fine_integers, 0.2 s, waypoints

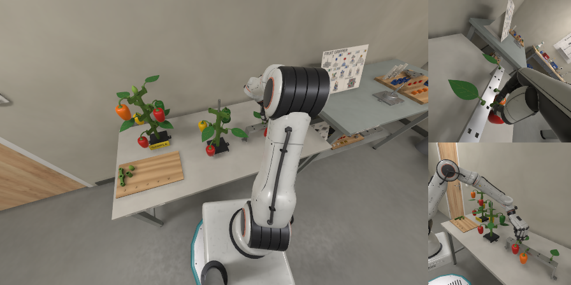R 632 -246 169, -8 -8 -99, 22 -97 6, 0, tips 22 54 175, 23 82 176, 10 64 89, -14 61 80, -32 60 72. Base. Camera 16 149 802, 60 -6 -80, -9 -100 0
63229,-24555,16865,30513,3383,-1426,0,2184,5410,17476,2281,8154,17616,952,6380,8938,-1427,6063,7986,-3151,5980,7221,0,0,0

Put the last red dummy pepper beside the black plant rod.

63205,-24392,17215,30500,3449,-1437,0,2323,6971,16902,2540,6565,17026,940,6341,8946,-1462,6067,7990,-3102,5984,7203,2,5,0
